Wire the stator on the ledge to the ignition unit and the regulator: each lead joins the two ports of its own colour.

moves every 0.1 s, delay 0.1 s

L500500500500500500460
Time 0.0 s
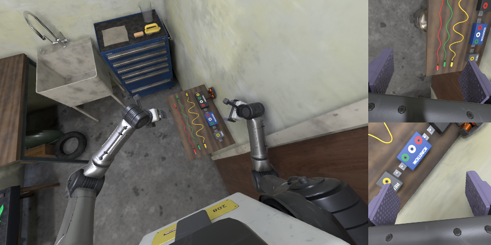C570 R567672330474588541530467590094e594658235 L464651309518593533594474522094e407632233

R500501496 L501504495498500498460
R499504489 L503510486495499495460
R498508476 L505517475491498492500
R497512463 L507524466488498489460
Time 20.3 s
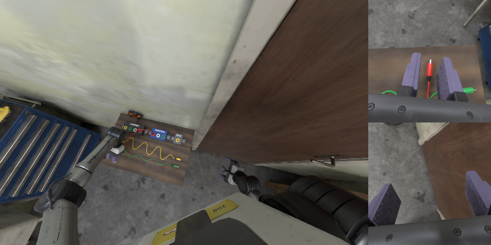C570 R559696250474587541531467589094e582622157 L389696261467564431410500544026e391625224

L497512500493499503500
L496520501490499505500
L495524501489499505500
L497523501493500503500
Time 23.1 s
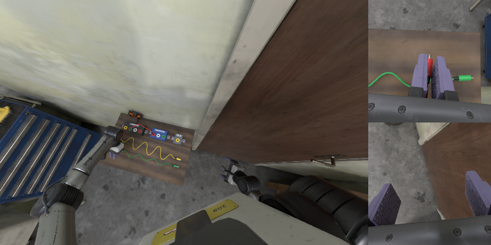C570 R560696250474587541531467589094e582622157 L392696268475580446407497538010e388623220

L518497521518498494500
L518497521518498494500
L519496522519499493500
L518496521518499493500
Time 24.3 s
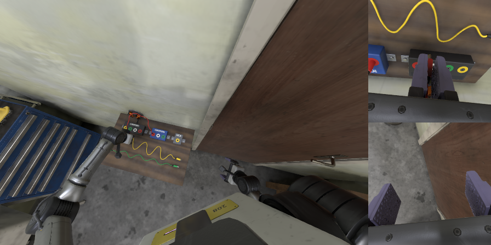C570 R559695250474587541531467589094e582622157 L414691293502599517404497527010e387627210

L514504522517498494500
L510511522516498494500
L506516518513499495500
L503516513510499497500
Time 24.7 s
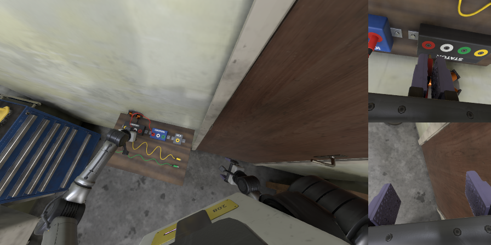C570 R559695250474587541531467589094e582622157 L421693304511590543403500525010e392633208

L501512507
L501508502
L500504500
L499502499500500500500
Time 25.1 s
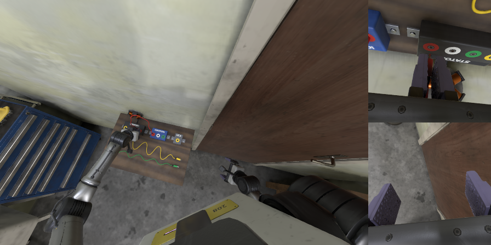C570 R559695250474587541531467589094e582622157 L421697306512587548403500524010e394635209

hold
L500500500
hold
L500503500
L500506500
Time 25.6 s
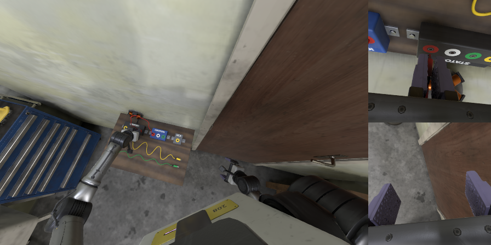C570 R559695250474587541531467589094e582622157 L421698306512587548403500524010e394635209

L500508500
L500507500
L500506499
L501507498
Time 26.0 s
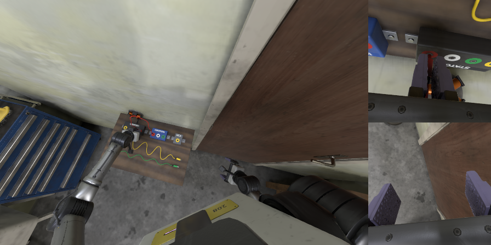C570 R559695250474587541531467589094e582622157 L421700306512587548403500524010e395635209

L501510497
L501511496
L501513496
L501515495
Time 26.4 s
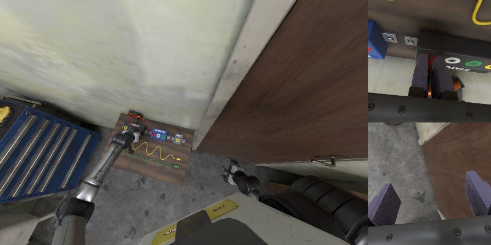C570 R559696250474587541531467589094e582622157 L421701306512586550403500524010e395636208

L501513495
hold
hold
hold
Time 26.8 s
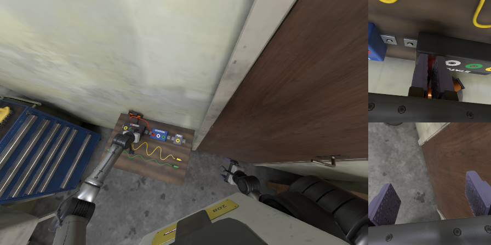C570 R559696250474587541531467589094e582622156 L421703306512585551403500524010e396636208

hold
L501507496
L501503498
L500501499
L500499500
L500498500
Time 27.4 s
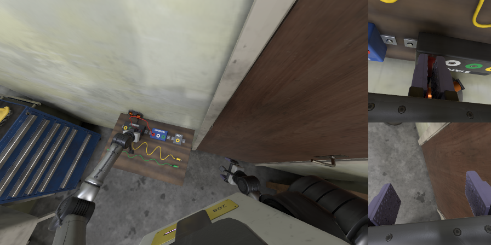C570 R559695250474587541531467589094e582622156 L421702306512586549403500524010e396636209

hold
hold
L500498500500500500516
hold
hold
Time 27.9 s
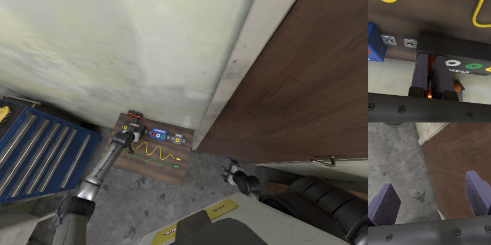C570 R559695250474587541531467589094e582622156 L421702306511587548403500524010e396636209

hold
hold
hold
L500499498
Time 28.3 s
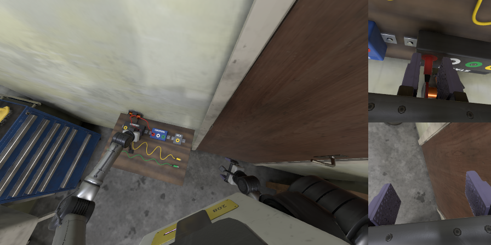C570 R559695250474587541531467589094e582622157 L421702307512587548403500524026e396636209

L499496496
L498490490500501501500
L496482483499503502500
L493477476497506505500e478483484
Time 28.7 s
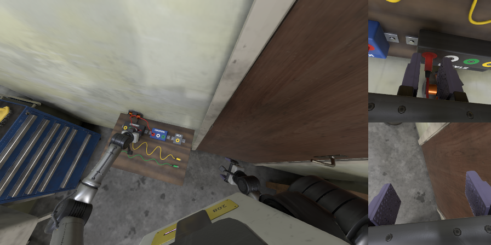C570 R559695250474587541531467589094e582622157 L420698302511587548403499526026e392634205

L490475471495509508500
L488480472494511511500
L486488478493512512500
L484494485493513513500
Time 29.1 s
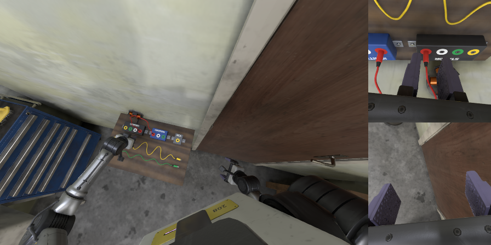C570 R559696250474587541531467589094e582622157 L416690292506591541408489538026e385628201

L481498490493513513500
L480501492493513513500
L481501493493513513500
L482501493492513513500
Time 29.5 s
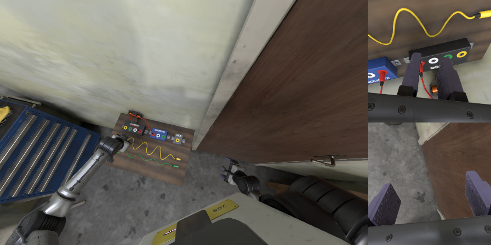C570 R559696250474587541531467589094e582622157 L408689288495595531420477556026e381623201

L481501493492513513500
L480501493493513513500
L480501493493513513500
L481500493493513513500
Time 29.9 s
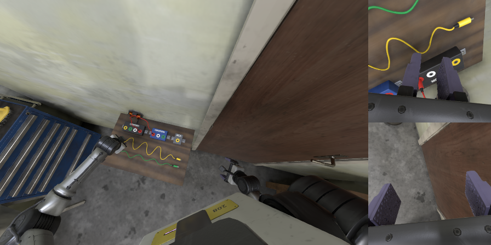C570 R559696250474587541531467589094e582622157 L399690285480595523440470574026e378618203

L481500493493513513500
L481501493493513513500
L481500494493513513500
L481500494493513513500
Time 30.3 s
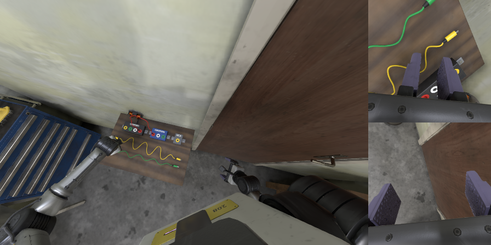C570 R559696250474587541531467589094e582622157 L391690282466592518461469587026e377616204

L481500493493513513500
L480500493493513513500
L481500494493513513500
L481500494493513513500
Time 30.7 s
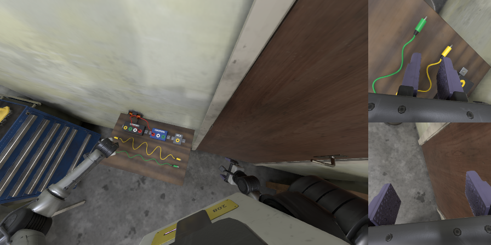C570 R559696250474587541531467589094e582622157 L384690280454587517482472594026e375614204

L481499494493513513500
L481499494493513513500
L481500494493513513500
L483502495494513513500
